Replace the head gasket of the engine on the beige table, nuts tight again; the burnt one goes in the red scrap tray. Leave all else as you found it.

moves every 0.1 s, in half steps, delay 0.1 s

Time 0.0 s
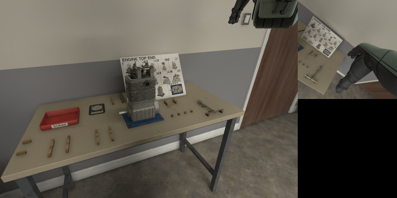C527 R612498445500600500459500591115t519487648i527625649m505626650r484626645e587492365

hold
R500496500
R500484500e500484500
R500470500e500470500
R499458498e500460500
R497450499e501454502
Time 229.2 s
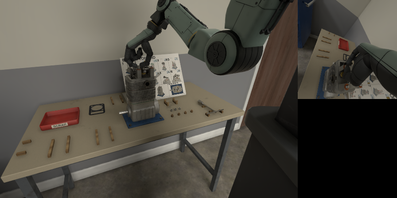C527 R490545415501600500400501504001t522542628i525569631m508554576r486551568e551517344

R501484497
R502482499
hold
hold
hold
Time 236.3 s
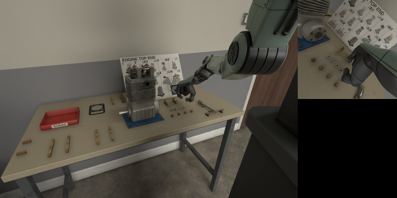C527 R552601446500600500441500580011t522535629i523578630m508552590r486548579e565518343

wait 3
R485484511498498501500t500503500i500497500
R467466523496496500500t500501499i500498499m500500499
R446444537495496498500t499500500i500499500m501500500
R431428543493496499500t500499500m500500501
R424422540493498499500t500501500i500498500m500500499r500500499
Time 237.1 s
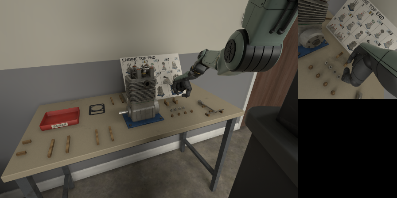C527 R547596449501600498439502579009t522536628i524577630m508552589r486548579e564517347

R422420536494500496500t500501500i500499500m499500500r501500500
R421420530494500496500
R422420525495502498500t500503499i500498499m500500499r500500499
R422422521495504498500t500499500i500500501m500500501r500500501
R418426516496506495500t500501500i500498500m500500499r500500499
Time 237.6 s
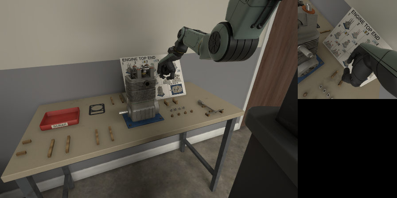C527 R526574459504600492439509578008t522537629i524576630m507552589r487548579e557512358

R408438510496508495500t500503499i500497499m500500496r500500497
R399452505497510497500t500500501i500499500m500501501r500500501
R394468498498512496500i500501501r500500502
R390474493501512497500m500500503
R389474490503512497500i500501500
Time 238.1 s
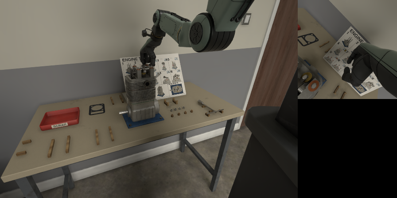C527 R497557461507599488447514583006t522538629i524574630m508552589r487548579e544507366

R389472485504512498500
R388472479504512500500
R391470476507512501500t500500499
R394468472507510501500
R396468467508510503500
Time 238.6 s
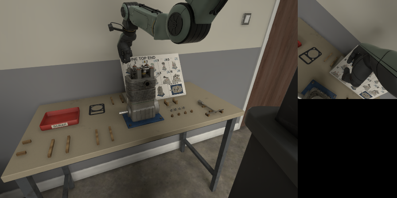C527 R466549457508599490458512590007t522537629i524575630m508552589r487548580e528501367

R397466464509510505500
R398464462509510505500
R400462456509508505500
R406464454508508508500
R426472460508506508500
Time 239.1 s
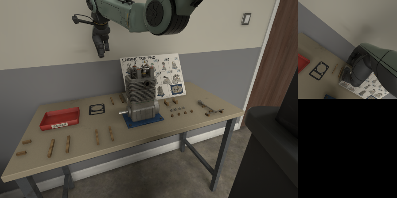C527 R437539447504600498466504594007t522537628i524575630m508552589r487548580e512495364

R449478472506504504500
R476488484
R494496496501500502500
hold
hold
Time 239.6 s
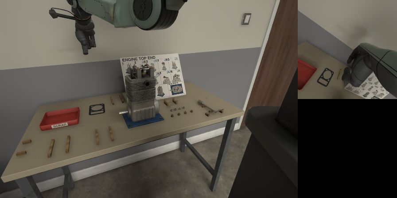C527 R425534440500600502470498595007t522537628i524575630m508552589r487548580e506492361

hold
R500504500
R500512500e500512500
R500522500e500524500
R500530500e500532500
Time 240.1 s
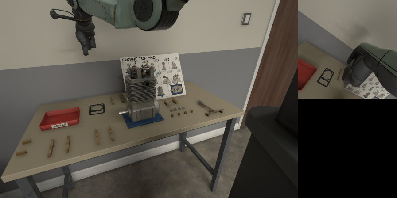C527 R425536440500600502469498595007t522537628i524575630m508552589r487548580e506493361

R500536500e500536500
R500542500e500540500
R500550500e502542499
R500546500e500540500
R502538499e500540500
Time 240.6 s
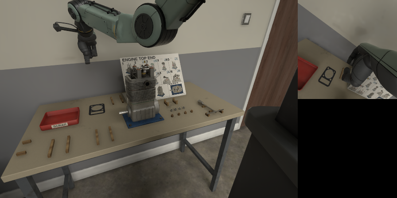C527 R425547440500600502469498595007t522537628i524575630m508552589r487548580e506504361

R500536500e500540500
R500538500e500540500
R500540500e500540500
R500540500e500540500
R500540500e500540500
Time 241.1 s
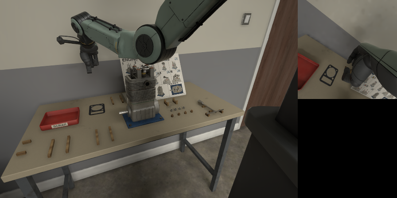C527 R425559440500600502469498595007t522537628i524575630m508552589r487548580e506515360

R500540500e500540500
R500538500e500540500
R502540499e500540500
R502538499e500538500
R500536500e500536500
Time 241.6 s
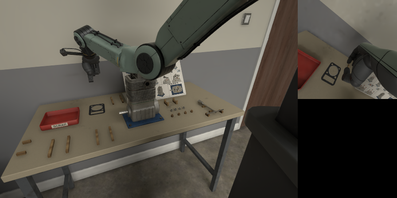C527 R425570440500600502469498595007t522537628i524575630m508552589r487548580e506526360

R500536500e498536501
R500536500e500538500
R500538500e500540500
R500538500e500540500
R500538500e500540500
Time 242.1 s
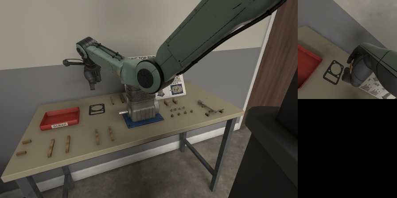C527 R425581440500600502469498595007t522537628i524575630m508552589r487548580e506537360

R500538500e500540500
R500538500e500540500
R500540500e500540500
R500540500e500540500
R502540499e500540500
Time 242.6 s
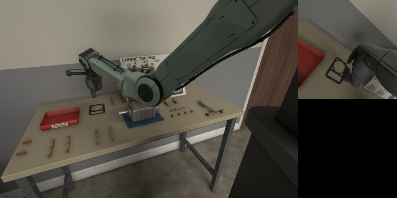C527 R425592440500600502469498595007t522537628i524575630m508552589r487548580e506548360

R502538499e500538500
R500532500e498536501
R500524500e499536503
R500514500e498524501
hold
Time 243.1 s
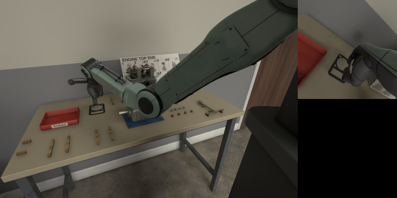C527 R425601440500600502469498595007t522537628i524575630m508552589r487548580e506559360

hold
hold
hold
hold
hold
hold
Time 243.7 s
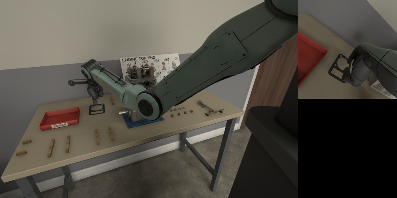C527 R425602440500600502469498595007t522537628i524575630m508552589r487548580e506560361

R500514500
R501528502
R501542502
R501548502
R503544501
